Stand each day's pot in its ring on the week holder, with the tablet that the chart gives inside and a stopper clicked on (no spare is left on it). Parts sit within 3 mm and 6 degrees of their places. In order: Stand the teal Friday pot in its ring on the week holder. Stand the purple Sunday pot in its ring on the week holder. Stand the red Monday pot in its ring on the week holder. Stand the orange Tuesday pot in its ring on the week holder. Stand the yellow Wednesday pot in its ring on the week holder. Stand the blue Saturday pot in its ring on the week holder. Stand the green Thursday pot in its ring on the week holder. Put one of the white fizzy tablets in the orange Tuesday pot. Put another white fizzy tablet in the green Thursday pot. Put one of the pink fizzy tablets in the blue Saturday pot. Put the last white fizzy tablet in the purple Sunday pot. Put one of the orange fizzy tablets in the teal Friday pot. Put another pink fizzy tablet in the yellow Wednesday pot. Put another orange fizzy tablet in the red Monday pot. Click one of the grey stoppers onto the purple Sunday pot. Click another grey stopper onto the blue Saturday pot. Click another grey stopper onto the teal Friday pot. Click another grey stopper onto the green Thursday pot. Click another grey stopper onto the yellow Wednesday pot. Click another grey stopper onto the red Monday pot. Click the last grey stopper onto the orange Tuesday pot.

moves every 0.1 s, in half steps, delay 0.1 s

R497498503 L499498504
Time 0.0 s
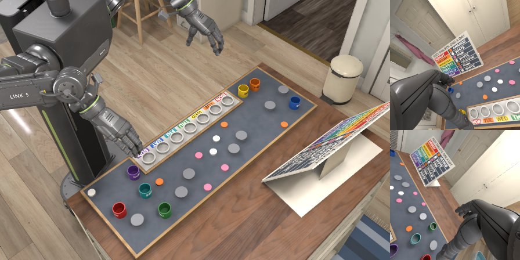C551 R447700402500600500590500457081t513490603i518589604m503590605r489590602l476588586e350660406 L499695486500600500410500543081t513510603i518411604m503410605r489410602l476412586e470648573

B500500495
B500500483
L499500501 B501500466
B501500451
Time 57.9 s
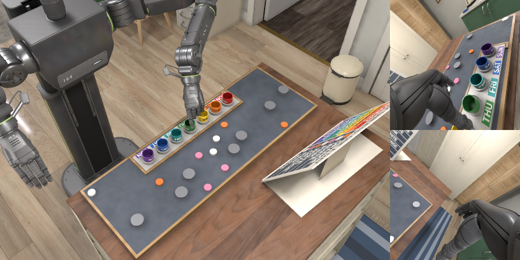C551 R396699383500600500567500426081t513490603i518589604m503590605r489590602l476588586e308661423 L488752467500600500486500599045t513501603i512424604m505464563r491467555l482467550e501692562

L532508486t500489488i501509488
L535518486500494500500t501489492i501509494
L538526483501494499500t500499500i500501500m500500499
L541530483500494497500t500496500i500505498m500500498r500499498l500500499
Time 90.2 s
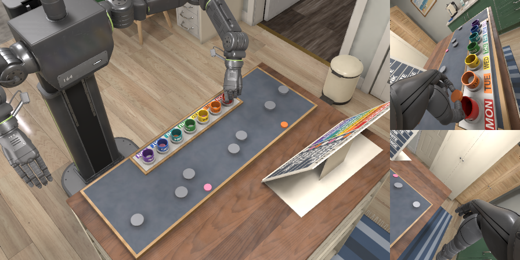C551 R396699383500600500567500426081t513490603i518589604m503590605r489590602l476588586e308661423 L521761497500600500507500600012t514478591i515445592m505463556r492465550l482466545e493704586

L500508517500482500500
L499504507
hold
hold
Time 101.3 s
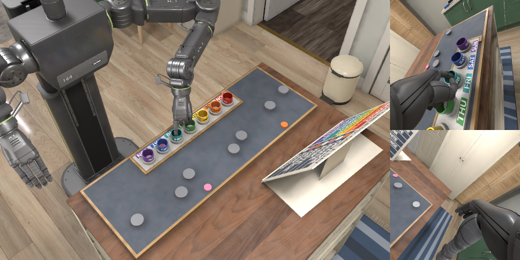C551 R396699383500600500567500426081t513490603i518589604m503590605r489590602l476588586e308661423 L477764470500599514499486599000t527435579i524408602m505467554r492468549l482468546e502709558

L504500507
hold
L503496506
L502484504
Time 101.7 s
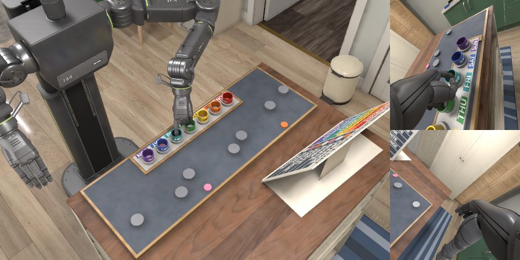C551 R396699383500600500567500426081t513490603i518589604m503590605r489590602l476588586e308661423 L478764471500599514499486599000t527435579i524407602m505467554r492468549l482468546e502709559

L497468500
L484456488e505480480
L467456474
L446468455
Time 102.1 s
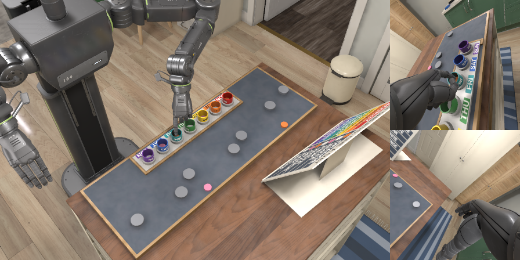C551 R396699383500600500567500426081t513490603i518589604m503590605r489590602l476588586e308661423 L476759469500599514499486599000t527435579i524408602m505467554r492468549l482468546e503707556

L432484444
L439510451
L458534466
L477544484
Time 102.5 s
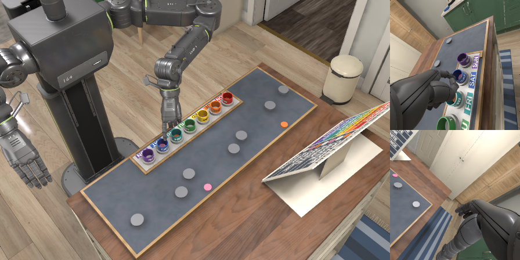C551 R396700383500600500567500426081t513490603i518589604m503590605r489590602l476588586e308661423 L467759461500599515499485599000t527435579i524408602m505467554r492468549l482468546e503708544

L489540495
L496528502
L499514501
hold
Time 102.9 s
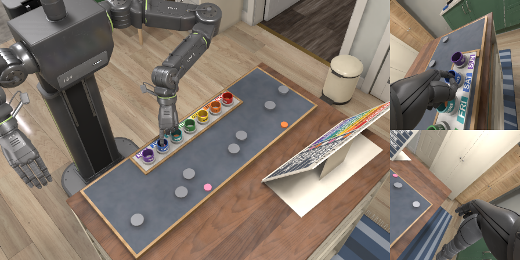C551 R396699383500600500567500426081t513490603i518589604m503590605r489590602l476588586e308661423 L466764460500599514499486599000t527435579i524408602m505467554r492468549l482468546e503711543

hold
hold
L501500501
L504500498
hold
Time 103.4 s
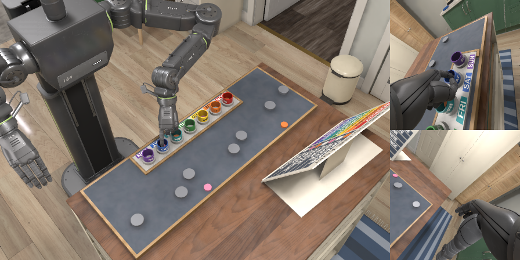C551 R396699383500600500567500426081t513490603i518589604m503590605r489590602l476588586e308661423 L466764460500599514499486599000t527435579i524408602m505467554r492468549l482468546e503711543

L503496500
L501484501
L497468500
L486456489e501478479
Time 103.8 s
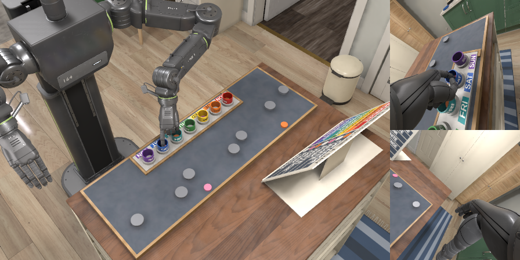C551 R396700383500600500567500426081t513490603i518589604m503590605r489590602l476588586e308661423 L466763460500599514499486599000t527435579i524408602m505467554r492468549l482468546e503710543

L470454474e497476453
L448468456e492484427
L433486442
L441512449
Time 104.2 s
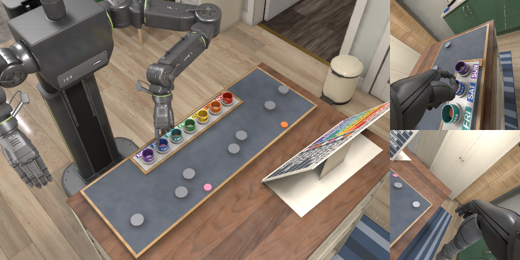C551 R396699383500600500567500426081t513490603i518589604m503590605r489590602l476588586e308661423 L460757454500599514499486599000t527435579i524408602m505467554r492468549l482468546e502707534

L458534466
L478542485
L490540496
L497526500
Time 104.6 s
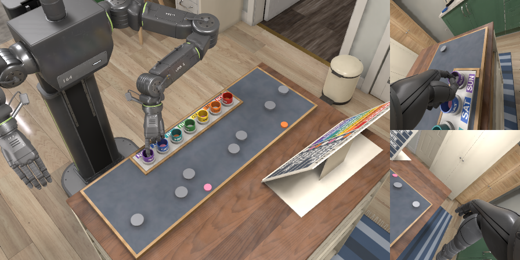C551 R396700383500600500567500426081t513490603i518589604m503590605r489590602l476588586e308661423 L455762449500599514499486599000t527435579i524408602m505467554r492468549l482468546e500711527

hold
hold
L500502503
hold
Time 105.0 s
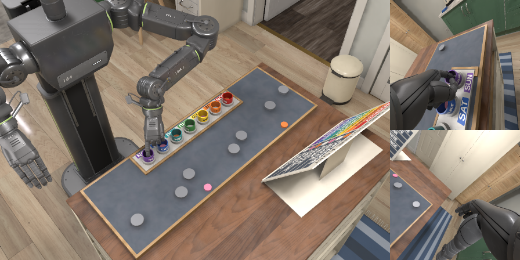C551 R396699383500600500567500426081t513490603i518589604m503590605r489590602l476588586e308661423 L455764449500599514499486599000t527435579i524408602m505467554r492468549l482468546e500712527

hold
L497500506
L496500507
L496500507
L497498506
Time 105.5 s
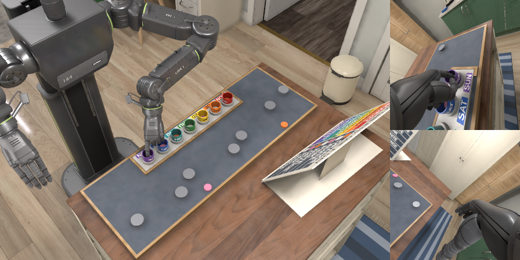C551 R396700383500600500567500426081t513490603i518589604m503590605r489590602l476588586e308661423 L454764450500599514499486599000t527435579i524407602m505467554r492468549l482468546e500712527

L499490504
L500478503
L499456501
L499436501
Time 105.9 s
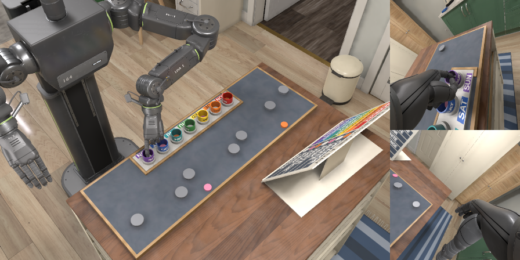C551 R396700383500600500567500426081t513490603i518589604m503590605r489590602l476588586e308661423 L454762450500599514499486599000t527435579i524408602m505467554r492468549l482468546e500711527

L499420501e504446496
L500416503e506428497
L500436503e503440500
Le500464497
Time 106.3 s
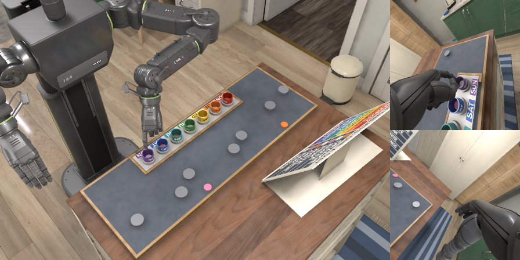C551 R396700383500600500567500426081t513490603i518589604m503590605r489590602l476588586e308661423 L454750450500599514499486599000t527435579i524408602m505467554r492468549l482468546e501702527

hold
L500494503
hold
hold
Lt500501502
